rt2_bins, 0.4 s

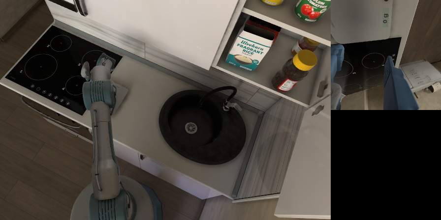R 539 482 172, -28 38 -88, -89 24 38, 90. Camera 84 -126 1414, 38 12 -92, 43 -90 6

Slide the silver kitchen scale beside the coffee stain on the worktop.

0 171 154 71 147 97 131 0
